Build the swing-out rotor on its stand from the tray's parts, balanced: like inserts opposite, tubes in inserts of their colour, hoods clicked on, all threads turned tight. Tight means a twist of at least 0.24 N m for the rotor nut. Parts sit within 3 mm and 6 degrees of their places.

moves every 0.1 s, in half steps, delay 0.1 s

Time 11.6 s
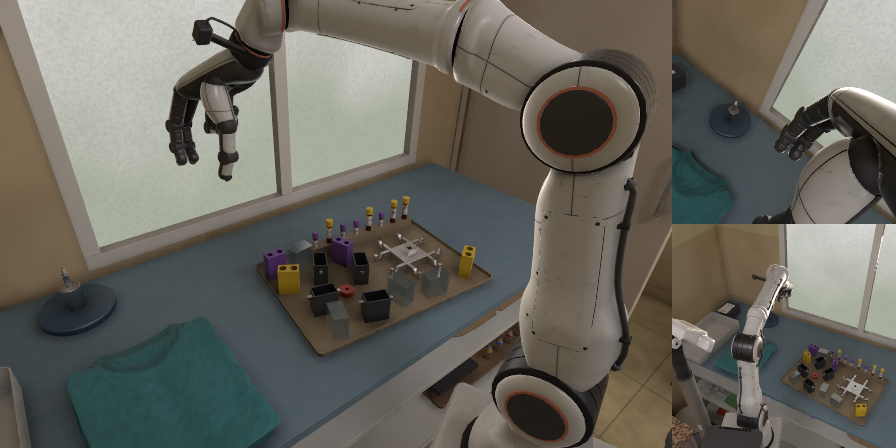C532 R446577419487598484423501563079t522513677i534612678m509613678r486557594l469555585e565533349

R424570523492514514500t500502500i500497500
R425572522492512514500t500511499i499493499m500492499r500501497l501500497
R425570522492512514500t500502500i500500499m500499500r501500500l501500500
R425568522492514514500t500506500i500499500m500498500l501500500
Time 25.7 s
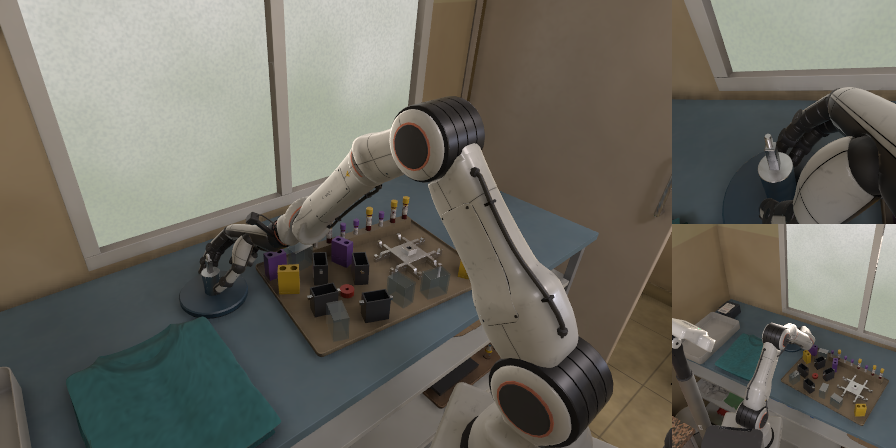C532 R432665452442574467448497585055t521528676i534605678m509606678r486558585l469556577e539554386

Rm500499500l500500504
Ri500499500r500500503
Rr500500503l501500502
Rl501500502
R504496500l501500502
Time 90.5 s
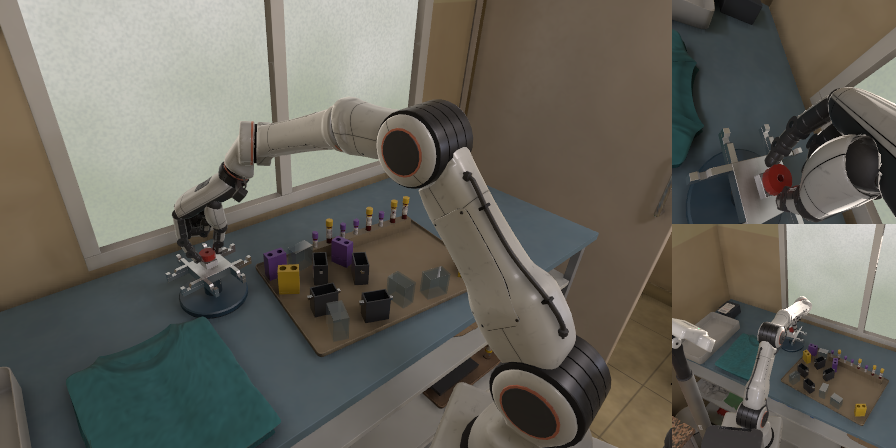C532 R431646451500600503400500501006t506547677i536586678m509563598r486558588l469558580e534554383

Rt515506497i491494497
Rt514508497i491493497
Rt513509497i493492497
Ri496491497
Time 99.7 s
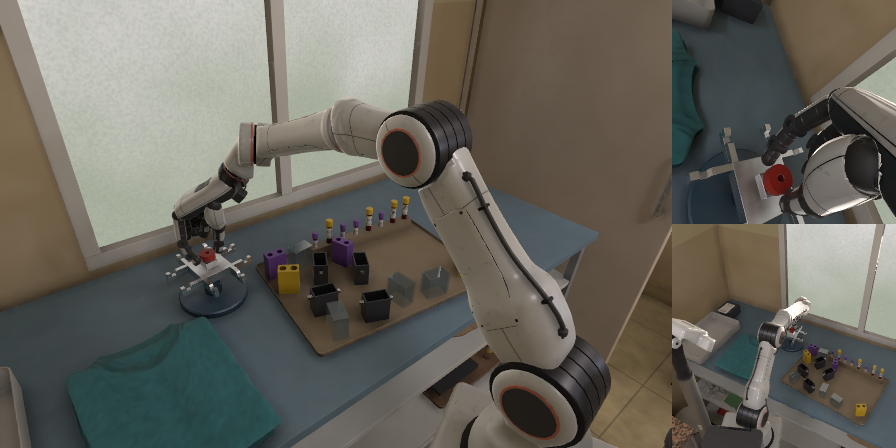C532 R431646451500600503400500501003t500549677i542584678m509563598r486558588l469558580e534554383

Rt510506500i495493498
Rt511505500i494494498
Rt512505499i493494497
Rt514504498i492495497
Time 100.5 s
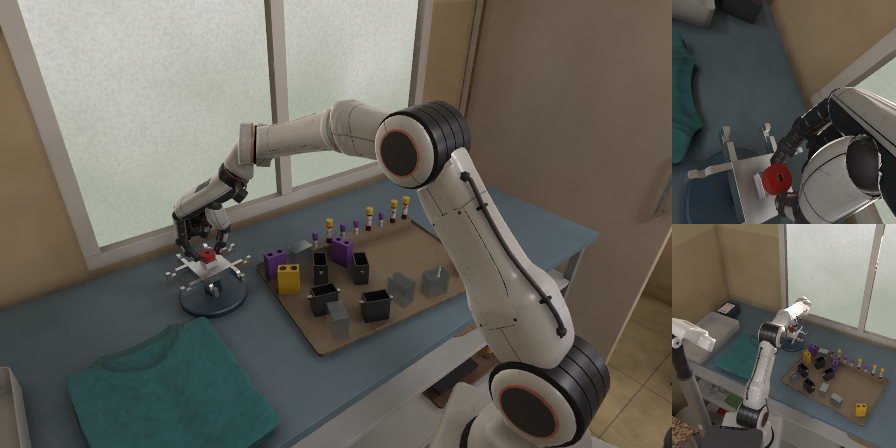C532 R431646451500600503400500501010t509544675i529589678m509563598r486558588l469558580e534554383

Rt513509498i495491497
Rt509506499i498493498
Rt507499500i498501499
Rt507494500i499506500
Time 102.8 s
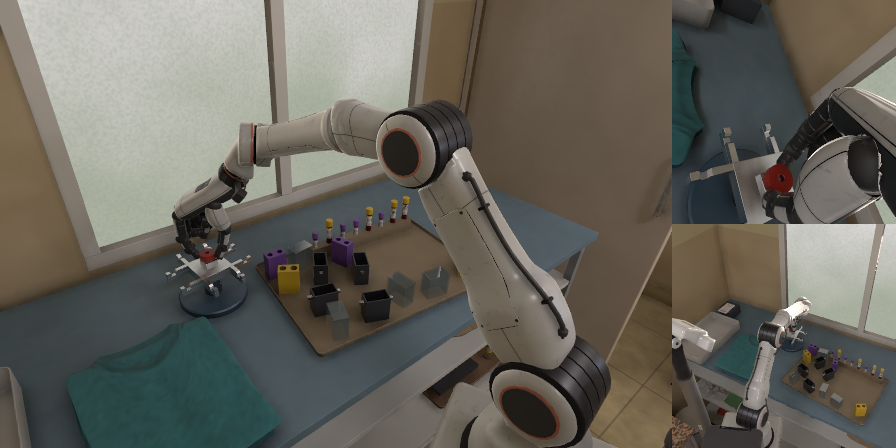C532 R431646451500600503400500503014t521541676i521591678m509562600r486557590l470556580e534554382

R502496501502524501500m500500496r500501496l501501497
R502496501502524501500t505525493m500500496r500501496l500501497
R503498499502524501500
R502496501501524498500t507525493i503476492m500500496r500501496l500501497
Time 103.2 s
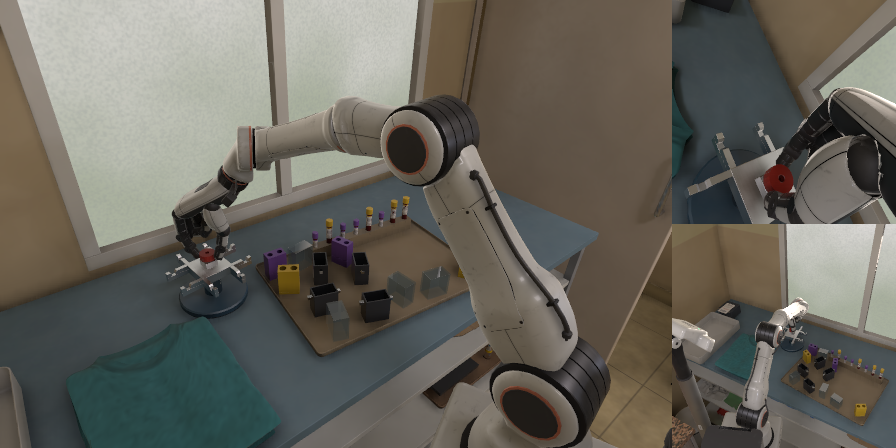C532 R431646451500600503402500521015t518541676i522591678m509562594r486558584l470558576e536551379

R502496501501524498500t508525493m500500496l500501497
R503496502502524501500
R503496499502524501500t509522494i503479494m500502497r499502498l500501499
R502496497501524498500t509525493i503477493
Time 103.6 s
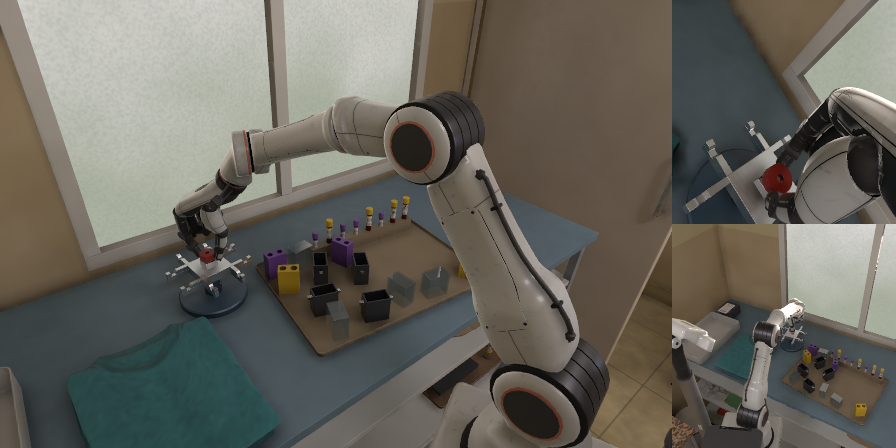C532 R431646451501600502407500538014t517541676i522590678m509562590r486559581l469559573e536549376

R501496498501524498500
R503498499503524499500t510524493r500502499
R503498499503522499500
R503498499500520500500
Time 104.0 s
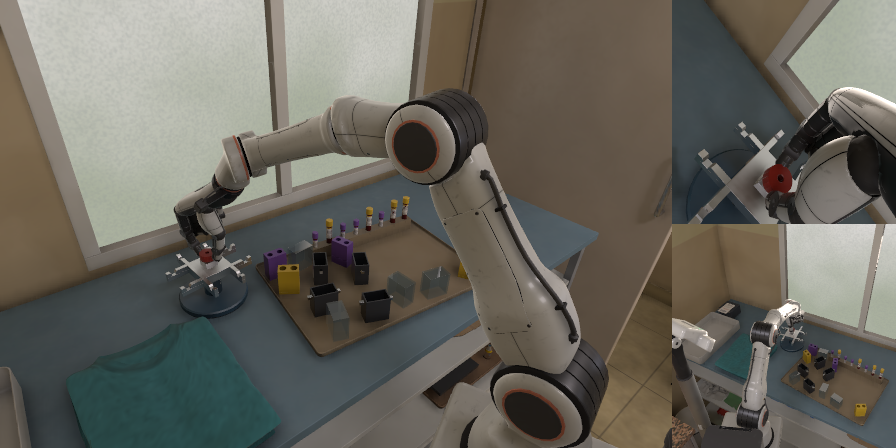C532 R431646451501600503415500553014t517542676i522590678m509564589r486561580l469559572e536548373

R503496499500516500500
R503496499501512498500t512525493
R503498499501510498500
R503498499501508498500
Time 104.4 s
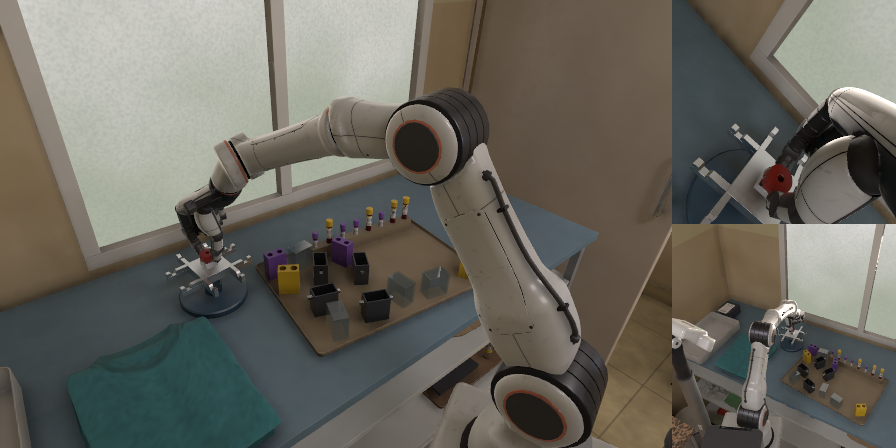C532 R431646451501600502421500561014t517542676i522590678m509564589r486562580l469559572e536548373

R504496498500508500500
R503496499500510500500t514525493
R503498499500498500500
hold
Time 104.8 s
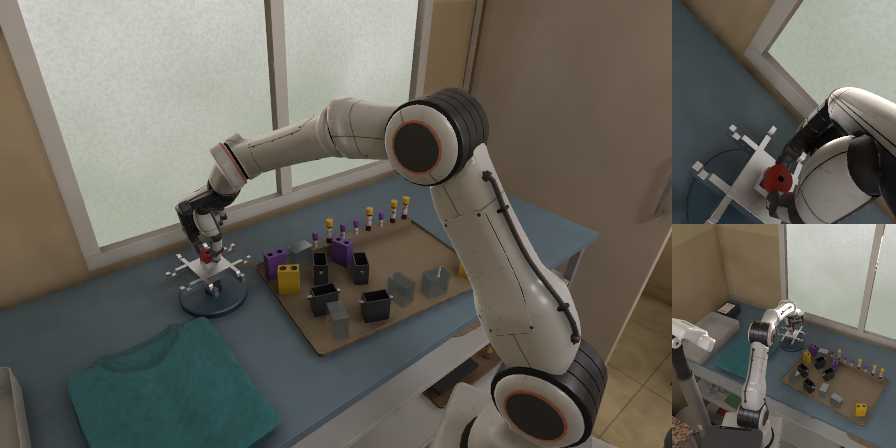C532 R431646451502600502424500565014t517542676i522590678m509564588r486562580l469559572e535548372

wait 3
Rt507513497i501489497
Rt499500500i500499500
Rt500499500i500501500
Rt500498500i500501500
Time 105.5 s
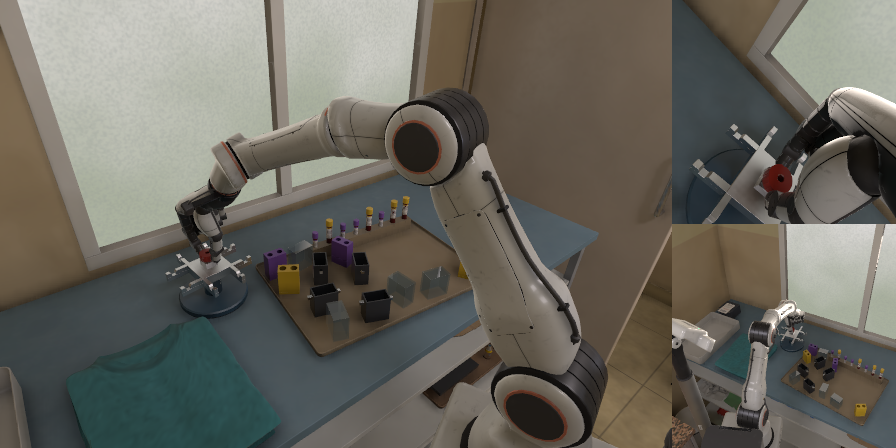C532 R431646451502600502422500562016t517540677i522591678m509564589r486562580l469559572e536548372

Rt501498500i500502500
Rt501498500i500502500
Rt502495500i500506500m500498506r500497504l501498503
Rt502496500i499505500m500499508r500498504l501497505
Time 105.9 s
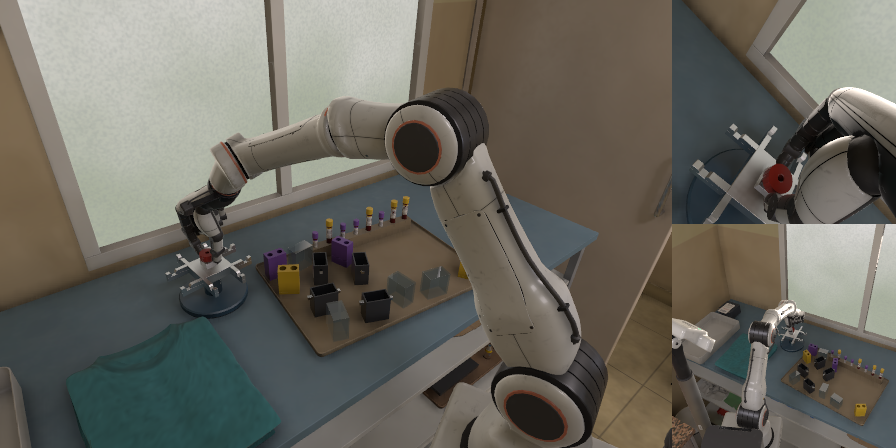C532 R431646451502600502422500563019t518538677i522593678m509564589r486561580l469559572e536548372

Rt502497500m500499508r500497509l501497508
Rt502499500m500500505r500499506
Rm500500503
Rt501500500m500500503r500500503l500500502
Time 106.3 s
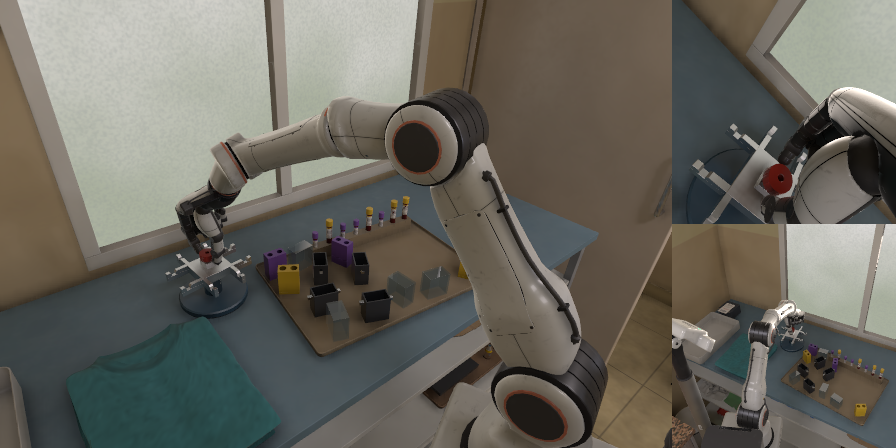C532 R431646451502600502422500563024t520535676i522598678m509562598r486558588l470556580e535548372

Rm500500503r500500503l500500503
Rm500500503
Rm500500503r500500503l501500502
R503490499m500500503r500499502l501500502
R503476499m500500503
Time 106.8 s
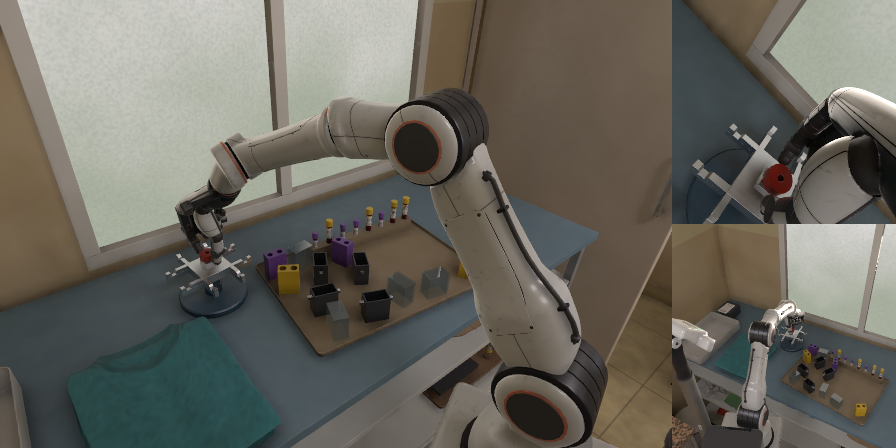C532 R431646451502600502422500563024t521535676i522598678m509562601r486558592l469556584e535548372

R515456498503502499500m500500503r500499501
R539438491505506496500
R564440484507512493500i500501500
R585460480508518491500
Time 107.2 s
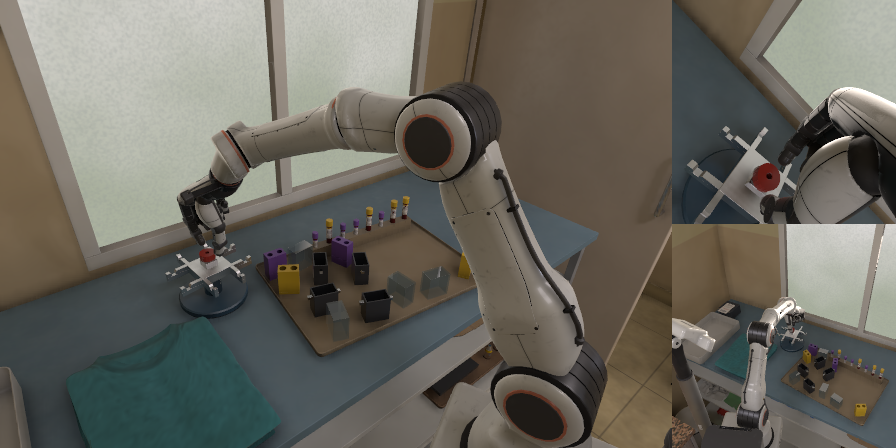C532 R436636450503600505424499565024t521535676i522598678m509562605r486557594l470556585e542542367

R598488479510520487500
R604504478511520486500
R604514478510520485500
R604518478510520485500
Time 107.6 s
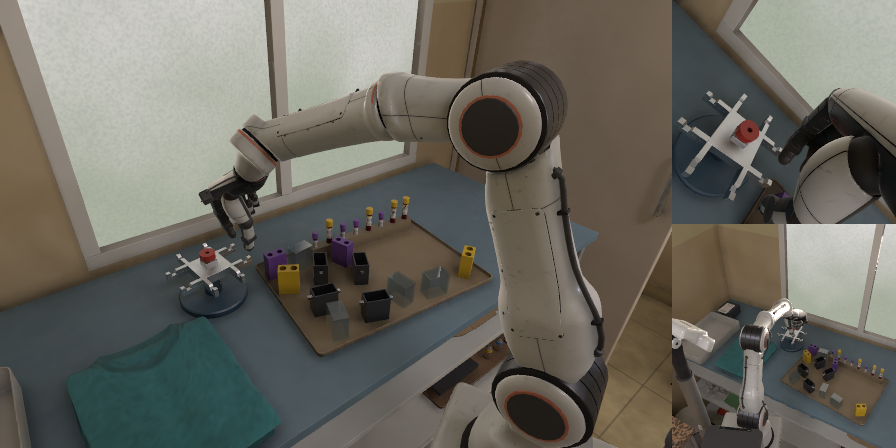C532 R457634446511599511435499576025t521535676i522599678m509562605r486557594l470556585e555536357

R601520478510518485500
R601522478508520484500
R603522479508520484500
R600522480506520483500
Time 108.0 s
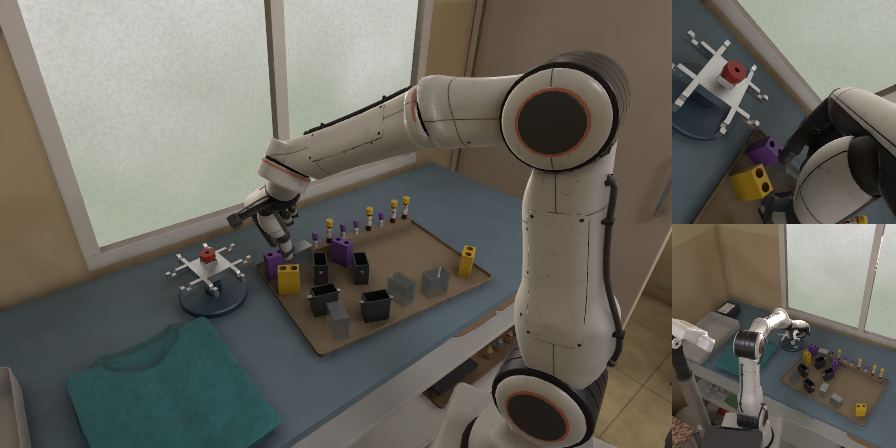C532 R477637443520597515445499583025t521535676i522599678m509562605r486557594l470556585e562533351

R600522480506520483500
R603522479506520483500
R603522479506520483500
R600524480504520482500
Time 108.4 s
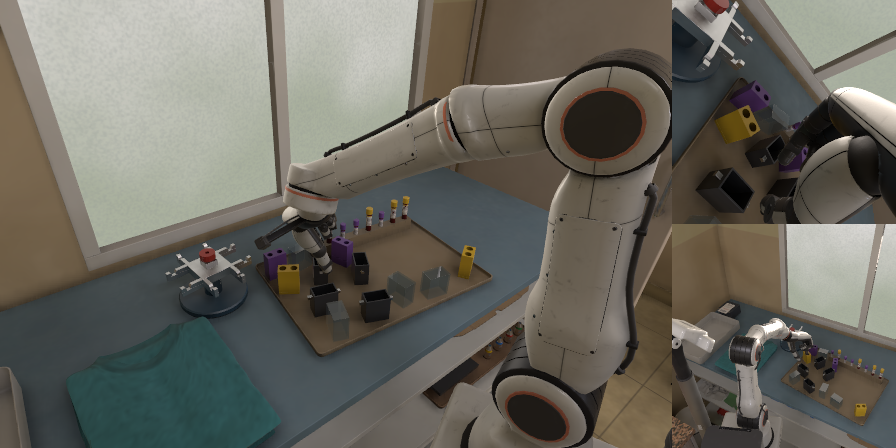C532 R499642439532593516458499591025t521535676i522599678m509562605r486557594l470556585e570532345

R596528482504520482500
R595530484503520483500
R577530487504516486500
R547528492502510489500
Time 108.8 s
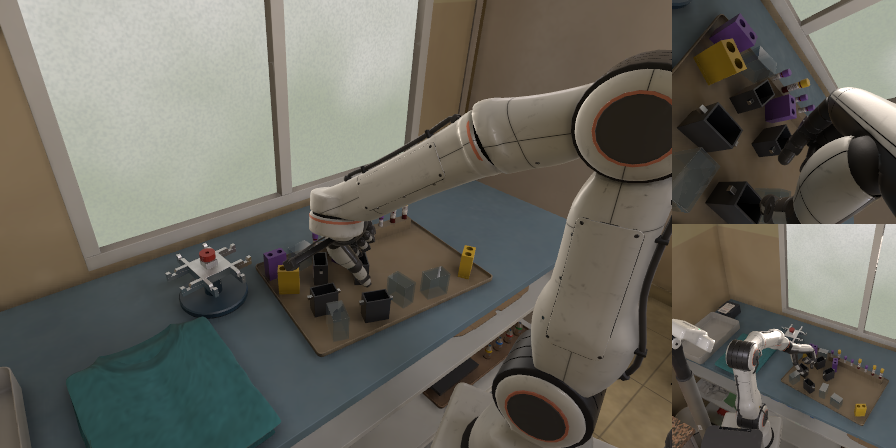C532 R520647435544589514471499596025t521535676i522599678m509562605r486557594l470556585e574532342

R524520496
hold
hold
hold
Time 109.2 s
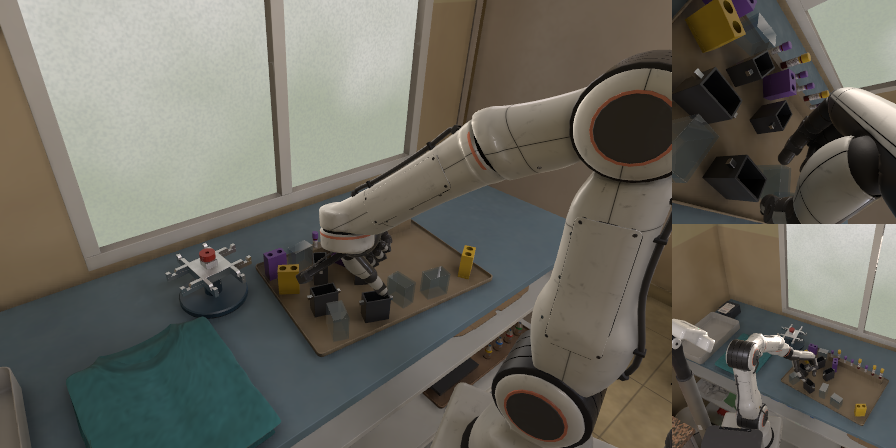C532 R527651434548587513475499597025t521535676i522599678m509562605r486557594l470556585e573532342

R501510498
R501522498
R500536500
R500544500
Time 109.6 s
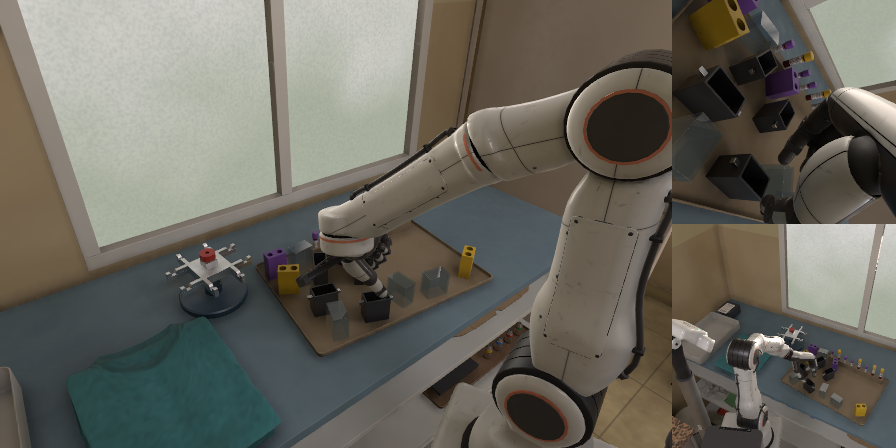C532 R527655434548587513475500597025t521535676i522599678m509562605r486557594l470556585e571532345

R500540500
R501526498
R501512498
hold
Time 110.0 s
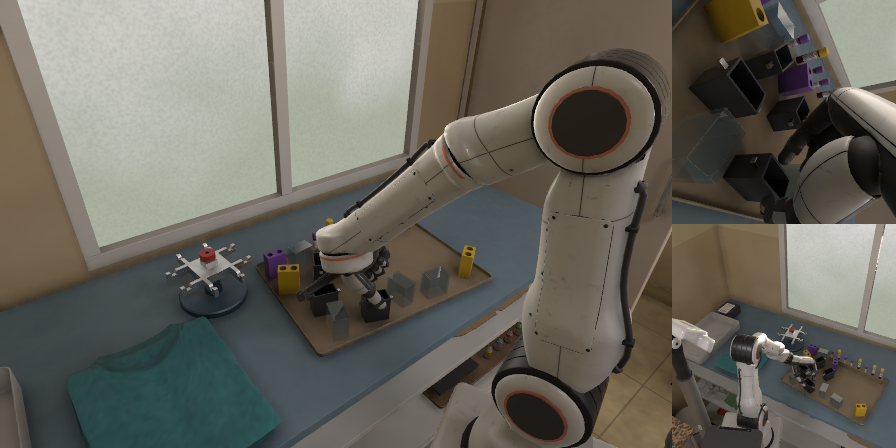C532 R527662434549586513475500597025t521535676i522599678m509562605r486557594l470556585e567532348

hold
R500498500t501503500i500496500
Rt501505500i500494500
hold
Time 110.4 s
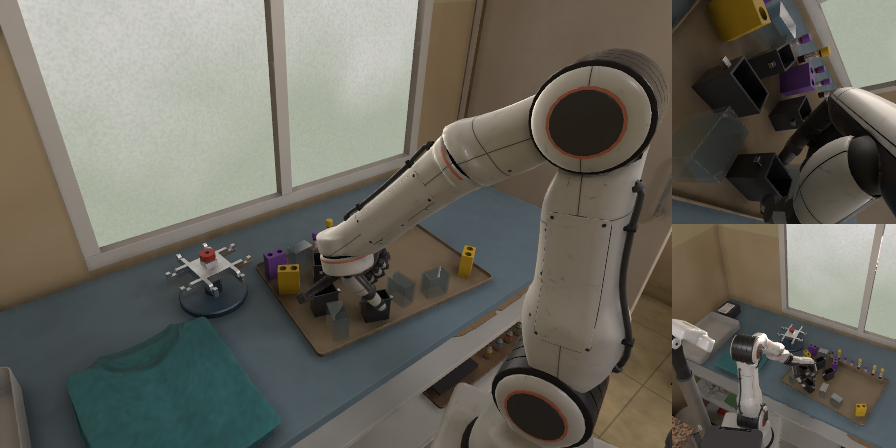C532 R527662434548587513475500597021t521537676i522597678m509562605r486557594l470556585e566532348

Rt500504500i500494499
Rt500503500i500497499
Rt500503499i500494499l500500499
Rt501512497i502486497m500500497r500501497l500500497
Rt502521494i503477494m500499495r500500496l501500496
Rt502524493i504476492r500500496
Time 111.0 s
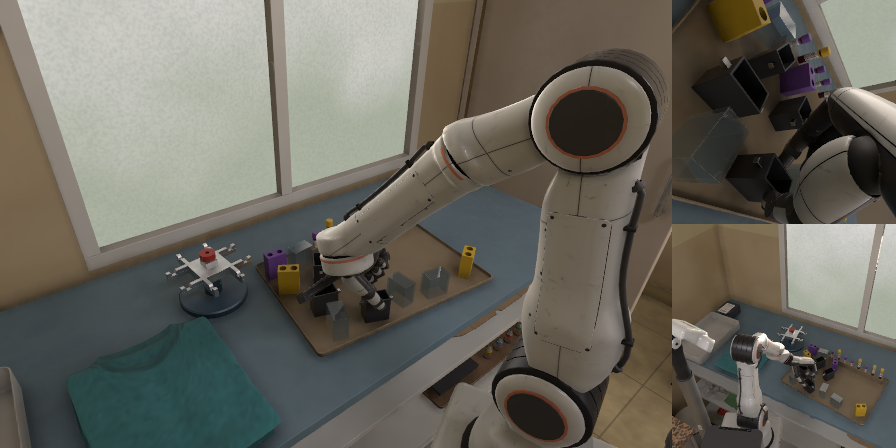C532 R527662434548587513475500597015t522540676i522592678m509562602r486557591l470556582e566532348

Rt501525493i503476492m500500495r500500496l501501496
Rm500500495r500500496
Rt502525493r499500496l501501497
Rm500500496r499501496l500501497
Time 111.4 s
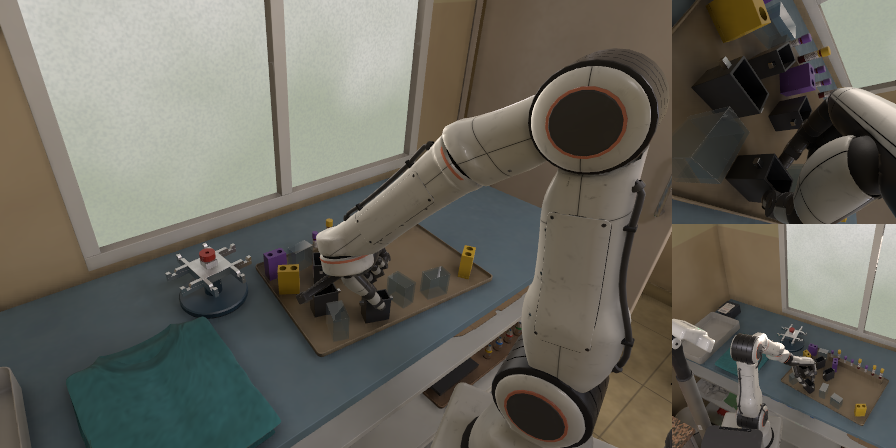C532 R527662434548587513475500597015t521540676i521591678m510561597r486557587l470557578e566532348

R500496500m500500496r500501496l500501497
R500484500
R499466502m500501496r500501496l500501497
R488440504500498500500
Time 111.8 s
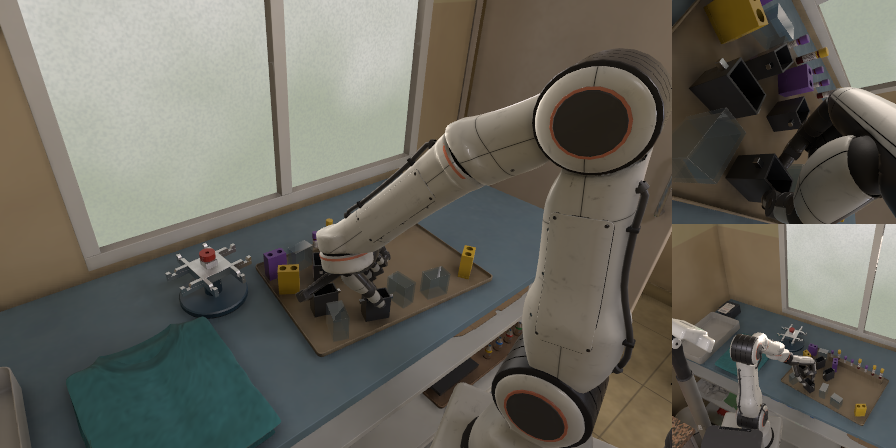C532 R527659434548587513475500597015t521540676i521591678m510562592r486558583l470558575e568532346

R471420508500496500500
R444426514500494500500m499502498r499502498l500501498
R421440521500490500500
R406458526498488499500
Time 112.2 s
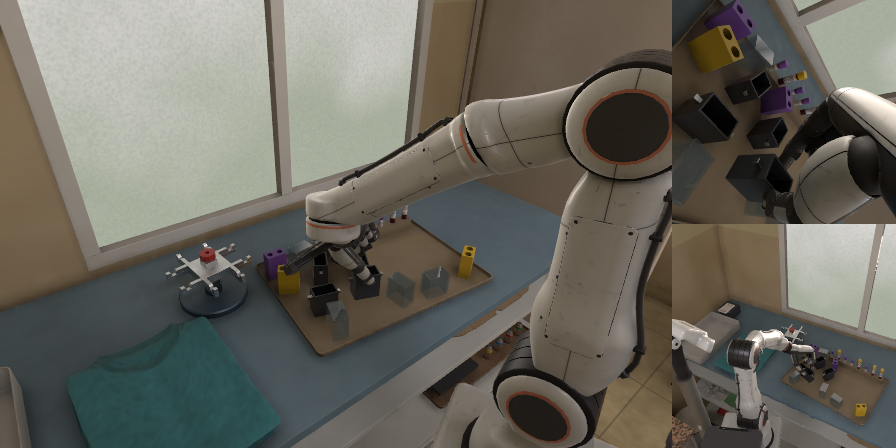C532 R518645436547587515471499596016t521540676i521591678m509564589r486559580l469559573e572532343

R402466528498488499500
R400472527500488500500
R399474526502486501500
R401478526501486503500
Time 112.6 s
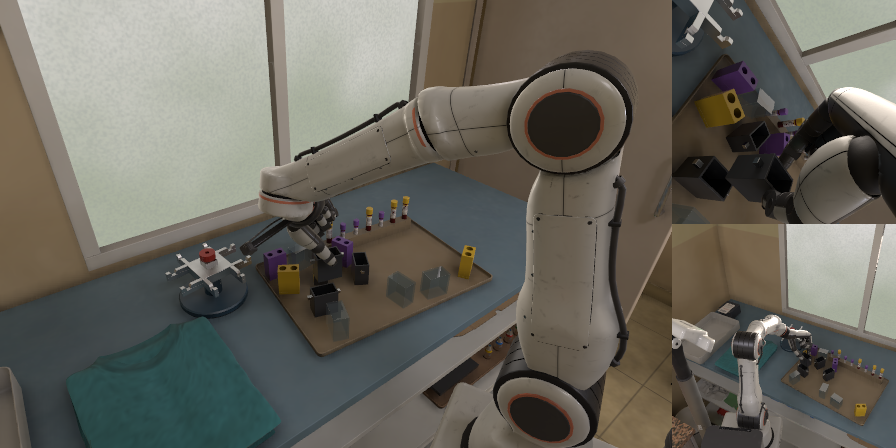C532 R497638442547586519463500593016t521540676i521591678m509564589r486560579l469560572e562533350

R400478527501486503500
R402476528501486503500
R399476529501486503500
R400476527501486503500
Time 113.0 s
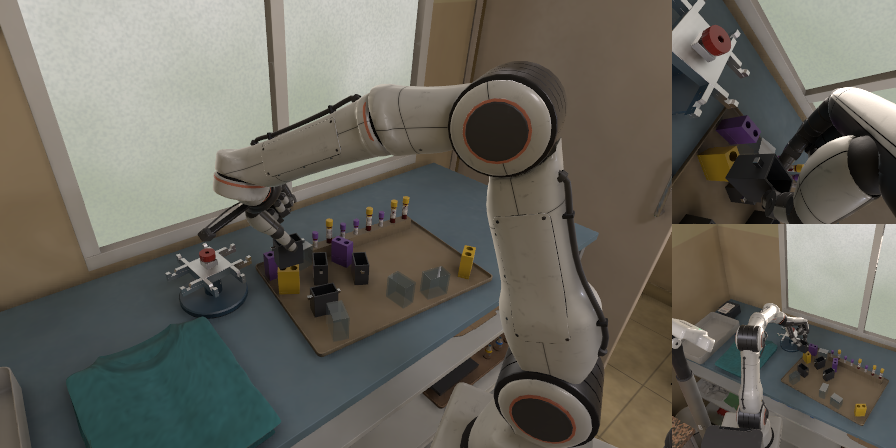C532 R472633449545586523453501588016t521540676i521591678m509564589r486560579l469560572e546538358

R400476527502484504500
R403476527502486504500
R402476528503486502500
R399476529502486501500
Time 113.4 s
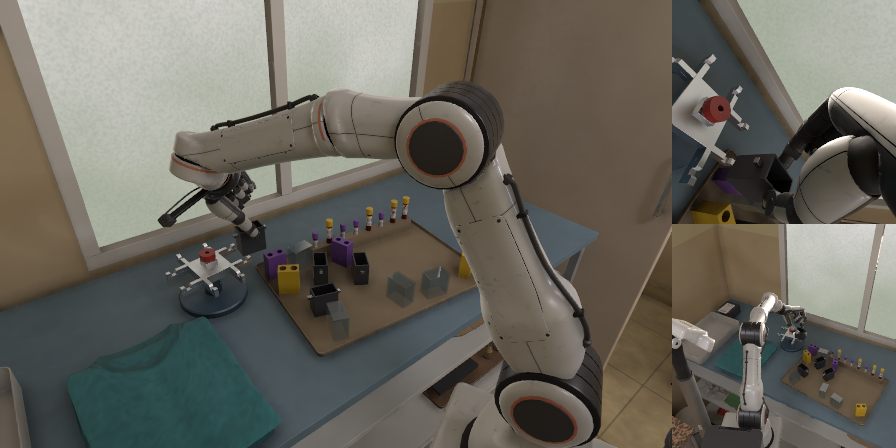C532 R452629454543586527445501584016t521540676i521591678m509564589r486560579l469560572e537544362

R400480527501486503500
R400486527502484504500
R402500528502484504500
R413524526502488504500
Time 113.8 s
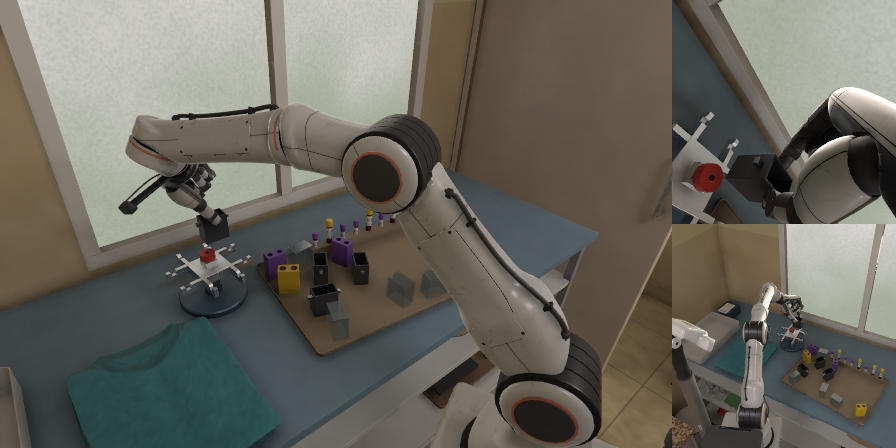C532 R427626461539586532436501576016t521540676i521591678m509564589r486560579l469560572e518559370

R432546521502490504500
R462548512
R487536506
R501516503502498504500
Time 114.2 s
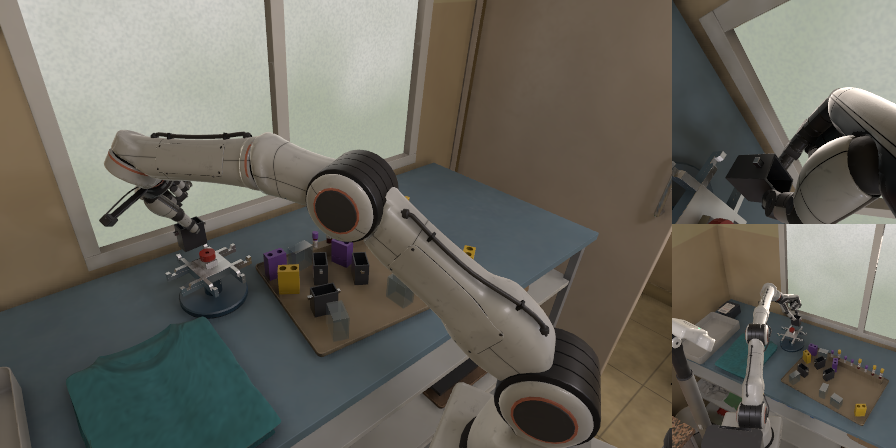C532 R417635464538586534433501574016t522540676i521591678m509564589r486560579l469560572e511569373

hold
hold
hold
R503500499
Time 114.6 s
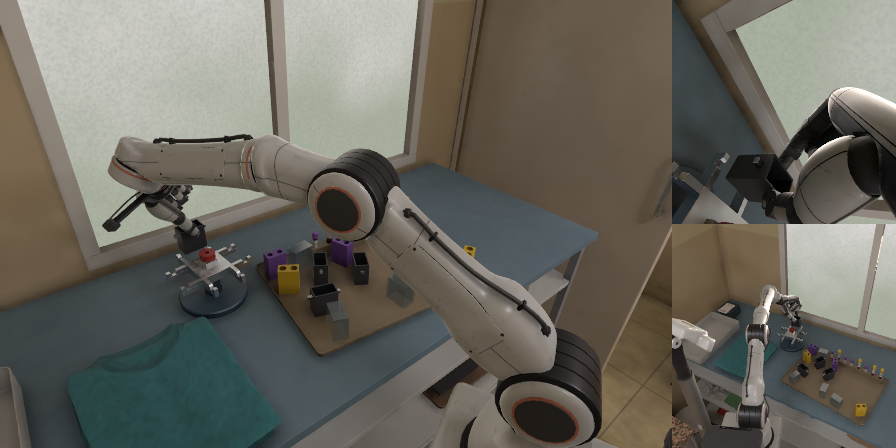C532 R417636464537586535432499573016t521540676i521591678m509564589r486560579l469560572e512568373

R501502498498500499500
R502504497497500498500
R502506497
R503508499
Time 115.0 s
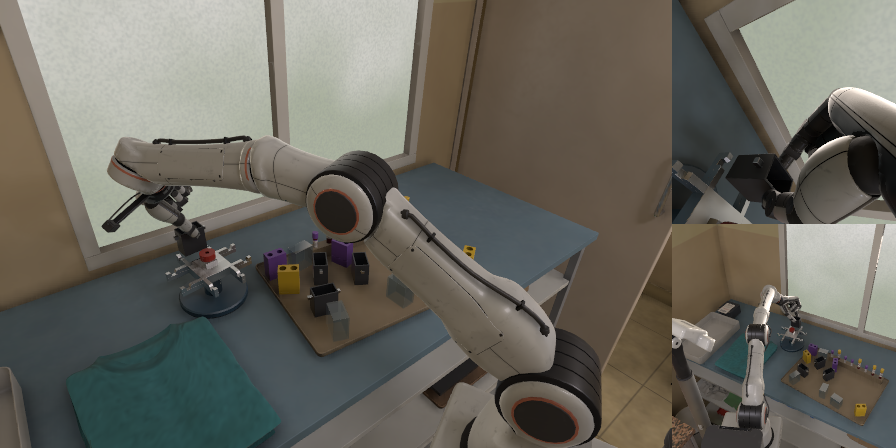C532 R417638463537587533432501573016t521540676i521591678m509564589r486560579l469560572e511569374

R503508499
R503510499
R503506499
R503502499
